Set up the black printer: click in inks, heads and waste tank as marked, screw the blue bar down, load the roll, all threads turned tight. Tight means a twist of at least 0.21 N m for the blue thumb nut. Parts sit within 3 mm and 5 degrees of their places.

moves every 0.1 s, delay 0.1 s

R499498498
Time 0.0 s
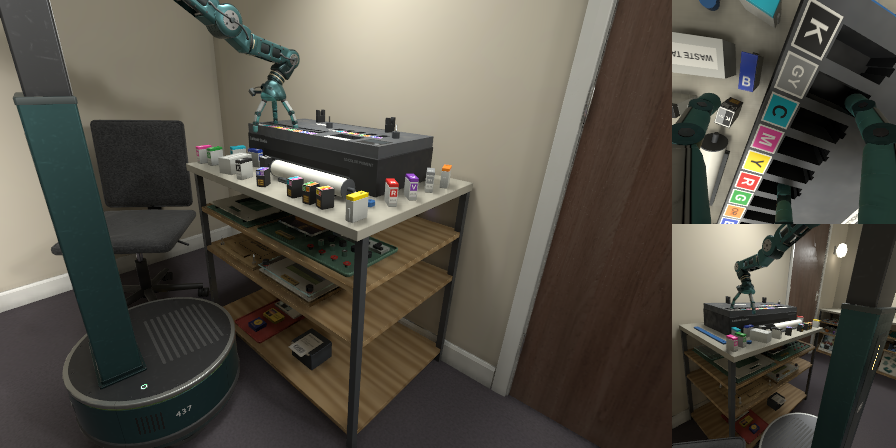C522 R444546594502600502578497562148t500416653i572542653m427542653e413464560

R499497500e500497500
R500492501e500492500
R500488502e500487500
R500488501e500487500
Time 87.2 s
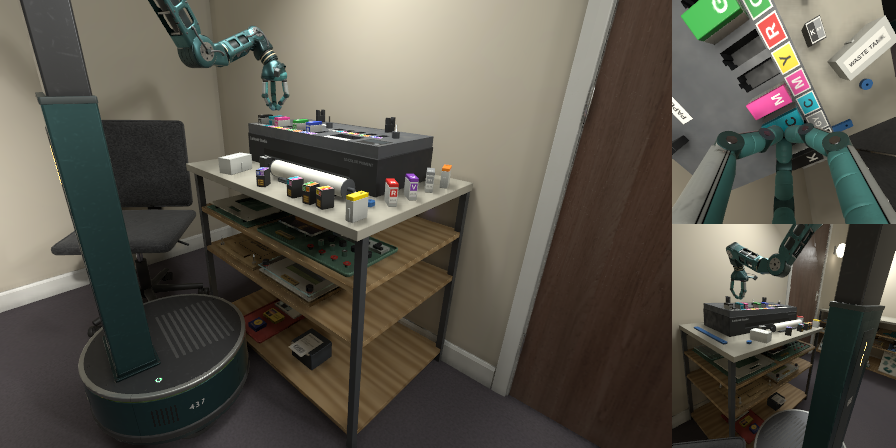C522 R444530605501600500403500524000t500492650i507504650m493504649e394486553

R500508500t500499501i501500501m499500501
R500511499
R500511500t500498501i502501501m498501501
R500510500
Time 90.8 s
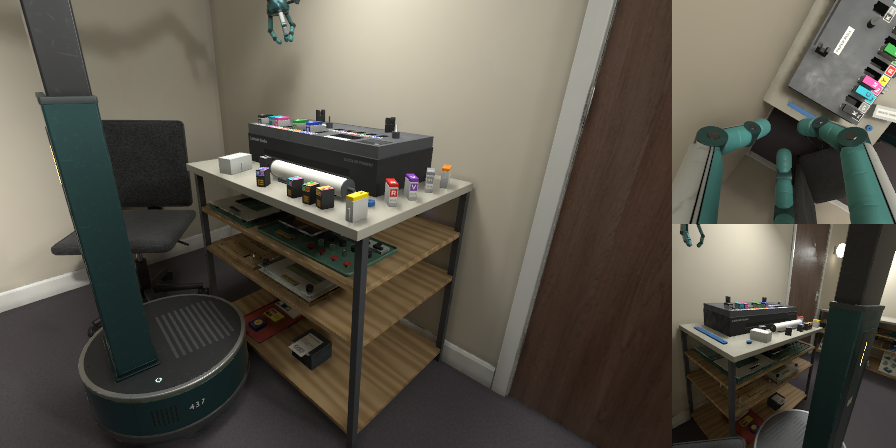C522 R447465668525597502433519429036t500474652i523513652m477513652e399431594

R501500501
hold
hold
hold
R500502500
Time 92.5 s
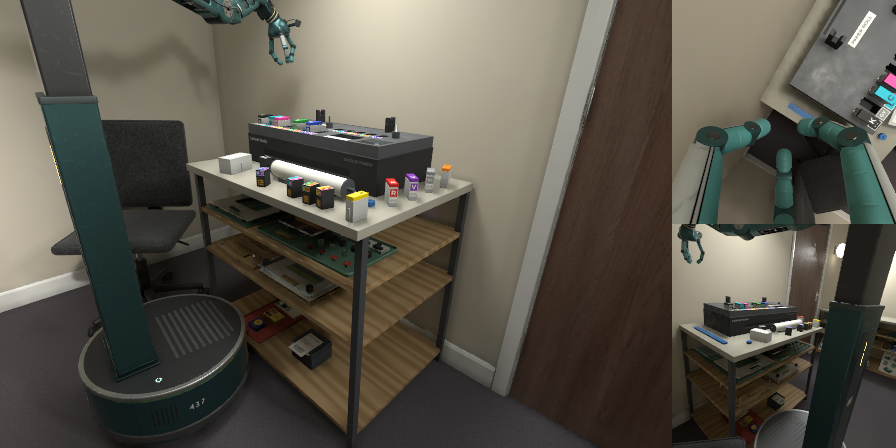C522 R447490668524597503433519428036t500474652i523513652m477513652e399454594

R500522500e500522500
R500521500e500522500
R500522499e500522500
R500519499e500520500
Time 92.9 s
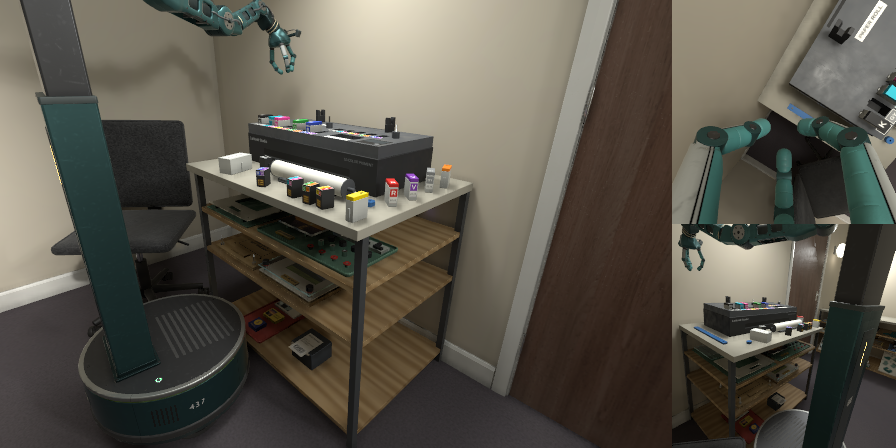C522 R447498668524597503433519428036t500474652i523513652m477513652e399463594

R500519500e500519500
R500521500e500520500
R500519500e500518500
R501516500e500517500
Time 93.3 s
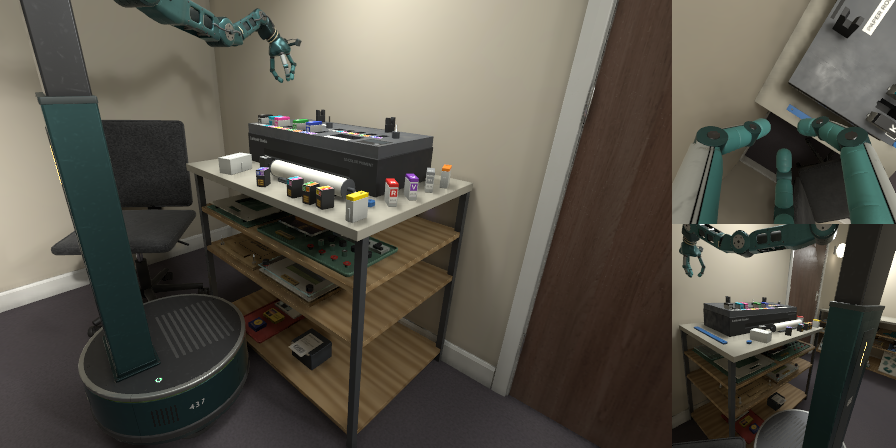C522 R447506668524597503433519428036t500474652i523513652m477513652e399471594

R500518500e500519500
R500519499e500520500
R500519500e500519500
R500519500e500519500
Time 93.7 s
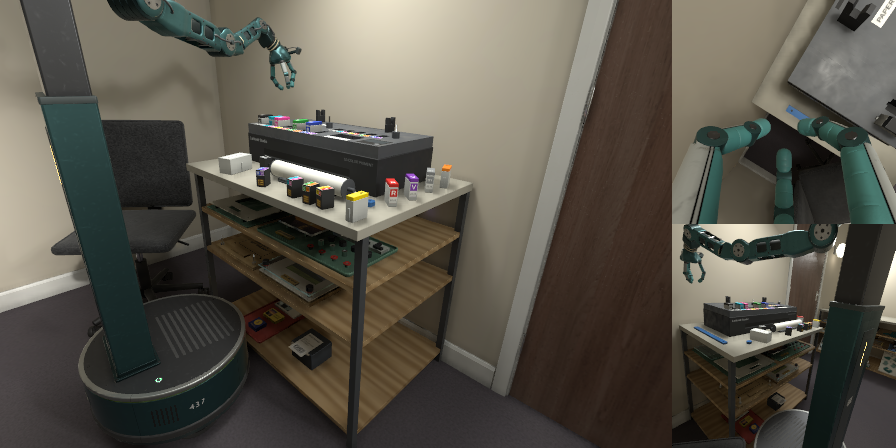C522 R447514668524597503433519428036t500474652i523513652m477513652e399479594

R500519500e500518500
R500518500e500518500
R500518500e500519500
R500520500e500521500
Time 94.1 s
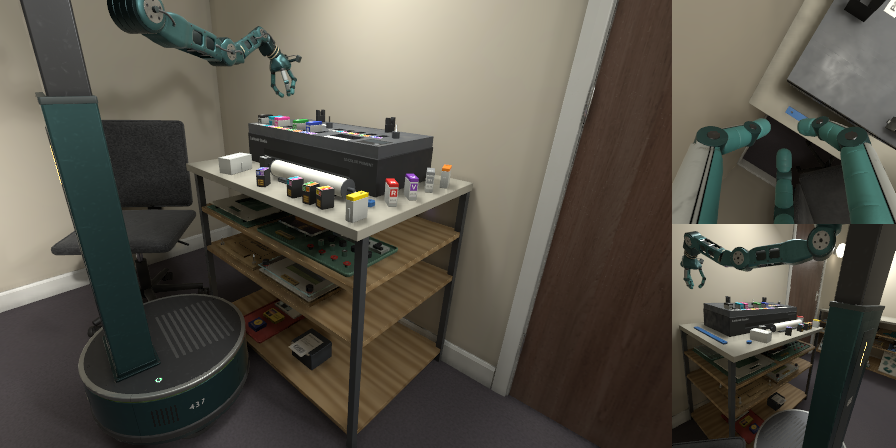C522 R447523668524597503433519428036t500474652i523513652m477513652e399486594

R500521500e500521500
R500520500e500520500
R500519500e500520500
R500520500e500521500
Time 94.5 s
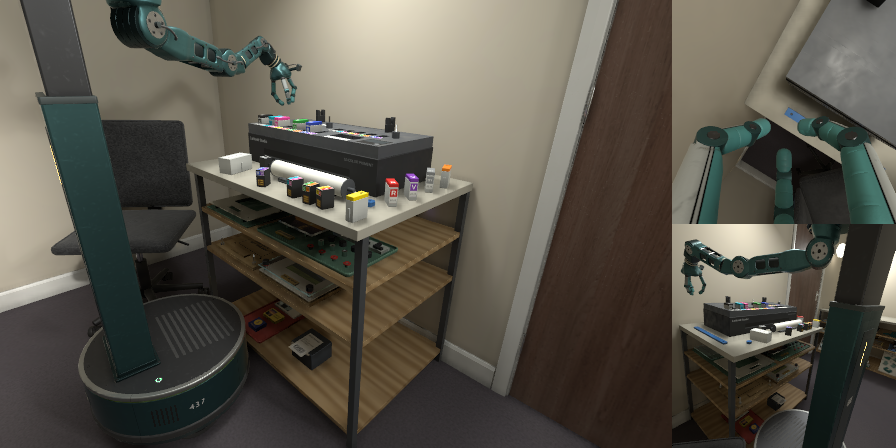C522 R447531668524597503433519428036t500474652i523513652m477513652e399495594

R500523500e500522500
R500522500e500522500
R500522500e500522500
R500521500e500522500
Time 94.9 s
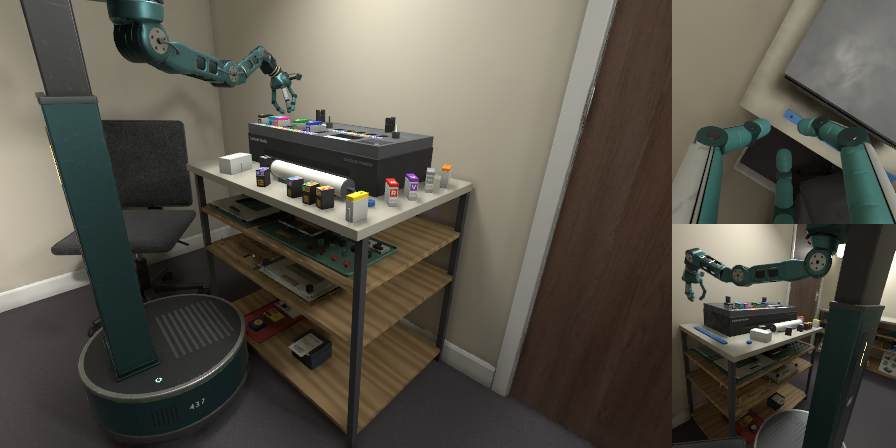C522 R447539668524597503433519428036t500474652i523513652m477513652e399504594

R500520499e500522501
R500517499e500520500
R500513500e500515501
R500509500e500510501
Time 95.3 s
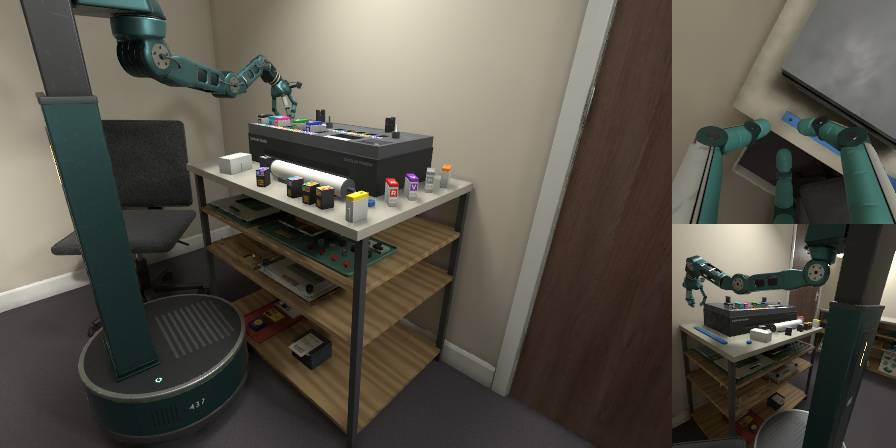C522 R447546668524597503433519428036t500474652i523513652m477513652e399512594

R500505500
hold
hold
hold
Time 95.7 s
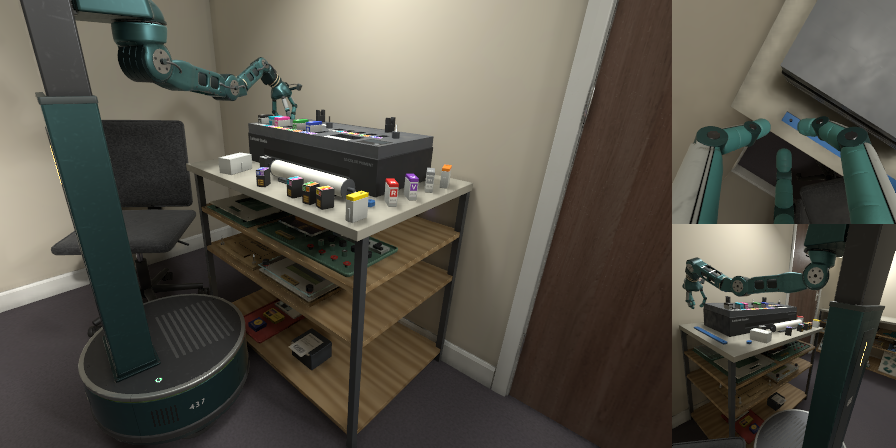C522 R447548668524597503433519428036t500474652i523513652m477513652e399513594

R508491491499504500500
R516479482498508499500
R524468473498511499500
R527463467499512499500
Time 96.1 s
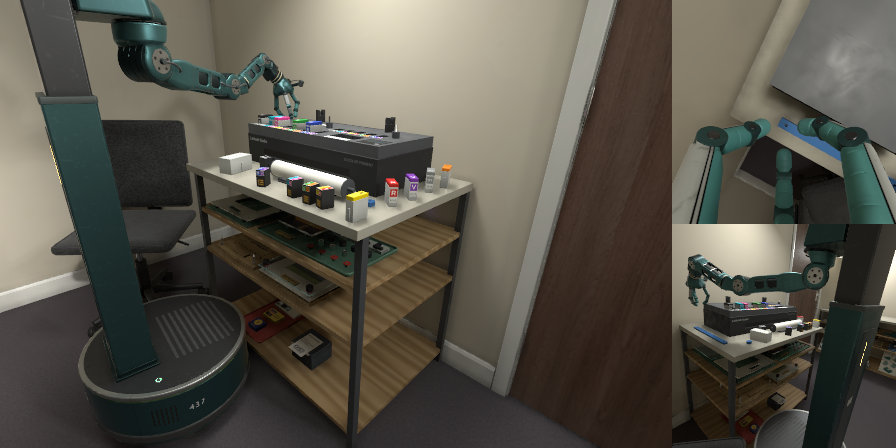C522 R454538659525597498426518436036t500474652i523513652m477513652e402512593

R530459462500514498500
R531458460500514498500
R532458459500514498500
R531458458501514497500
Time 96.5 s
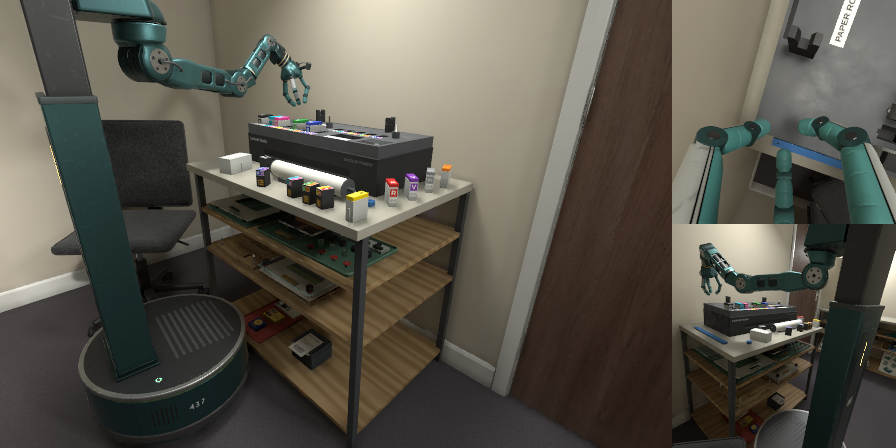C522 R465523645527596494416521450036t500474652i523513652m477513652e409508590

R531458457502514497500
R530459457503514497500
R530459456503514497500
R529460456503513497500
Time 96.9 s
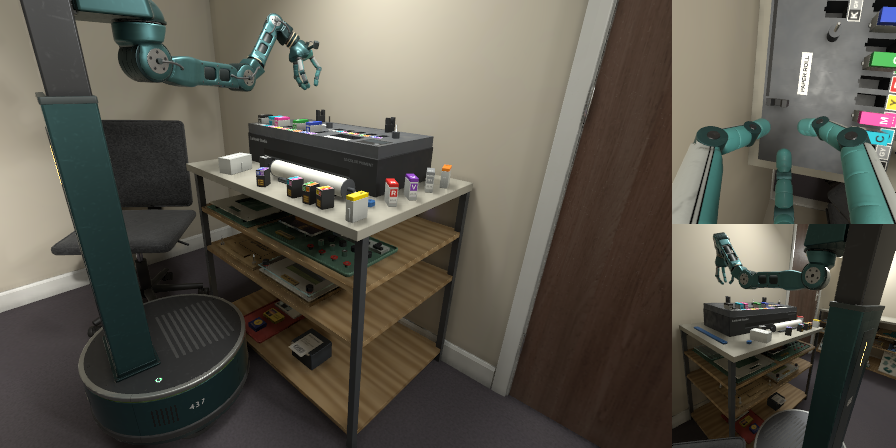C522 R476506626530595493409526468036t500474652i523513652m477513652e418503586

R529460455504513496500
R529461455504512496500
R528461454504512496500
R528460453504511496500
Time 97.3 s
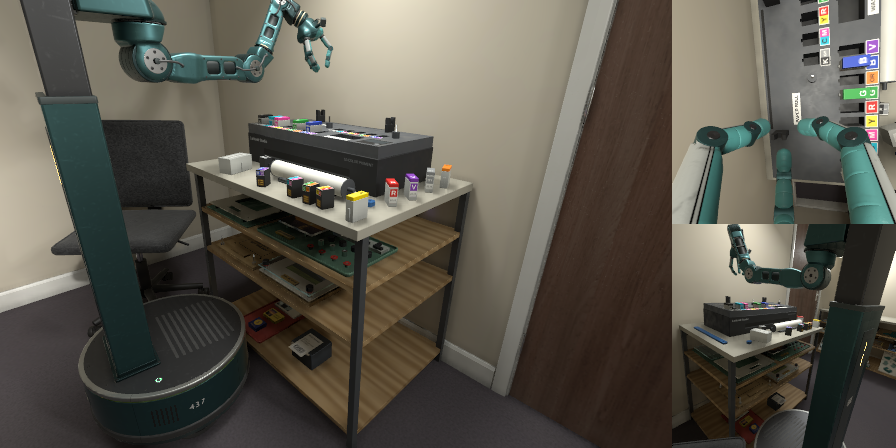C522 R489487605534594493406534489036t500474652i523513652m477513652e427495580

R527461453504511495500
R527461452504511495500
R526461452504510495500
R525462452504509495500
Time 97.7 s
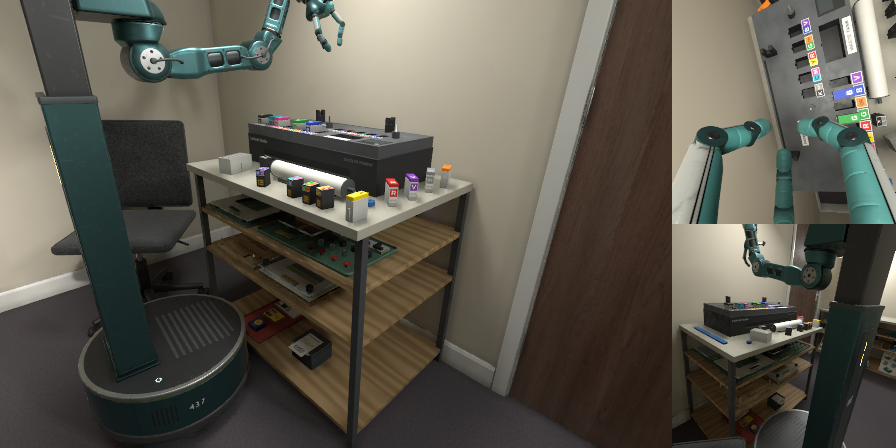C522 R500471584540591493409540505036t500474652i523513652m477513652e436484571

R524462452504508494500
R524462451503508494500
R523462451503507494500
R523462450503507493500
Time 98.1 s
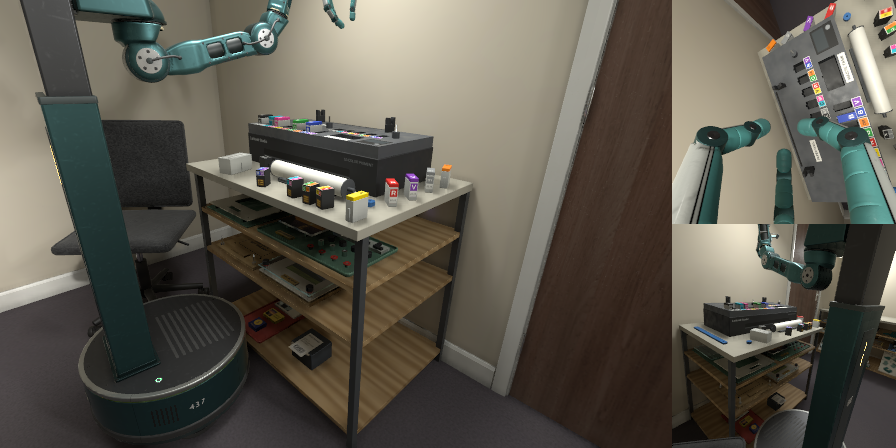C522 R509455563546588492413547517036t500474652i523513652m477513652e442473558

R522464450503506492500
R522465451502506492500
R520467455502505493500
R517470459502504493500
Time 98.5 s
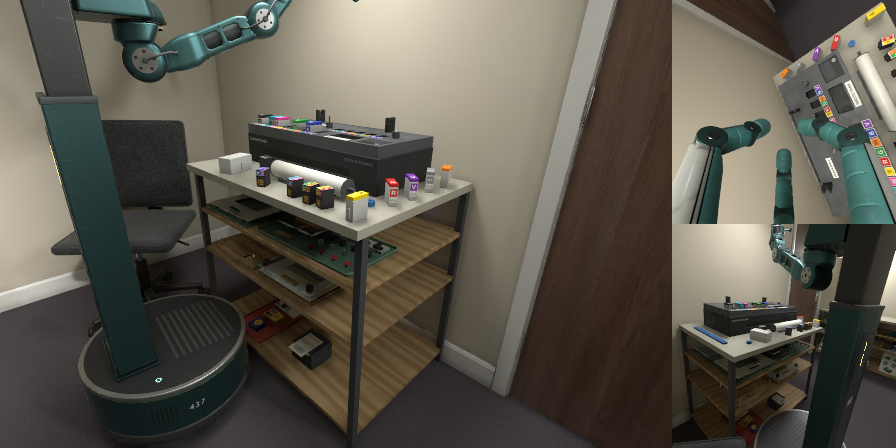C522 R517442546554584491419554524036t500474652i523513652m477513652e445463545

R514474465501503493500
R512479470501503494500
R509483476501503495500
R507487482501502496500
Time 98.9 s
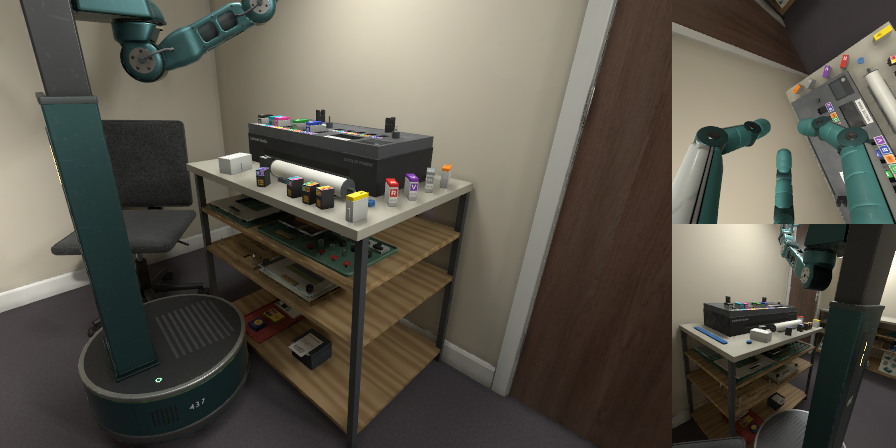C522 R522433532560579490425560529036t500474652i523513652m477513652e445456535

R504492490
hold
hold
hold
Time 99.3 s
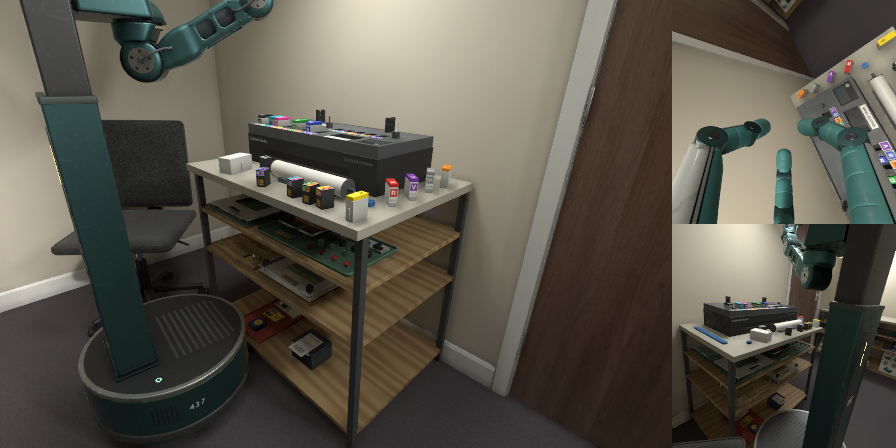C522 R523431529561578490427561529036t500474652i523513652m477513652e445455533

hold
R502513492502503502500
R503526484504507505500
R505539476506510508500
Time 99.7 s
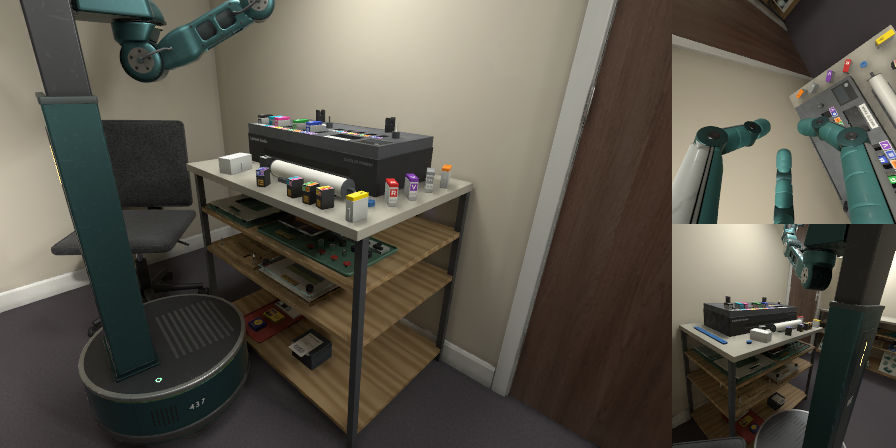C522 R523436527559580489426558534036t500474652i523513652m477513652e447458532

R506546472507511510500
R505552468508513510500
R504553467509514510500t500497500i503502500m497502500
R504555466508514510500
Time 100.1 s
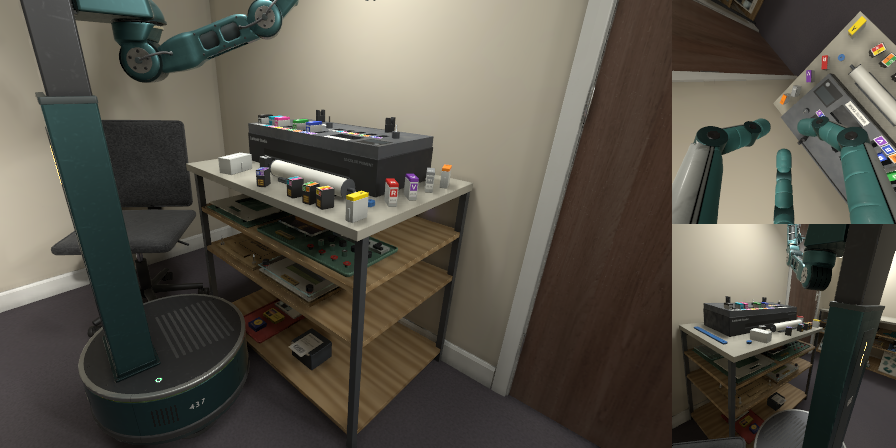C522 R524456514546588490428543553037t500473652i523513652m477513652e453470525

R503555466507514510500
R502555467507514509500
R502555467507513509500
R501555467506513509500
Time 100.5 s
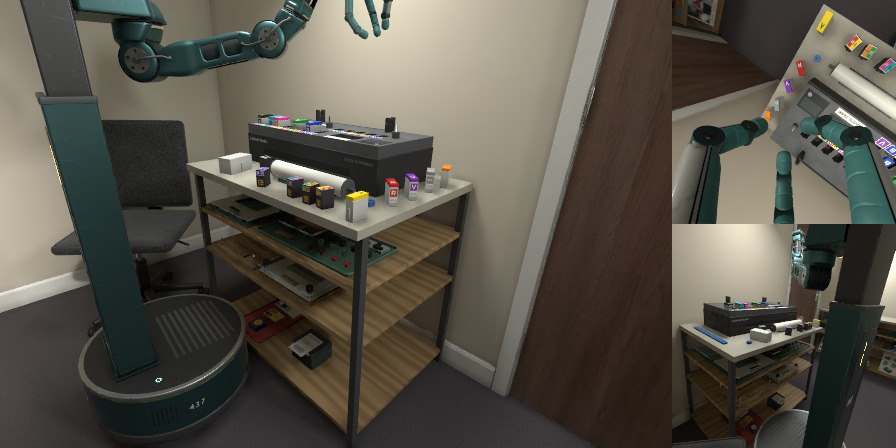C522 R524483498530595493436526573043t500471652i526515652m474515652e456484516

R500555467505513509500
R500555467504512508500
R499556467504512508500
R498556468504512508500
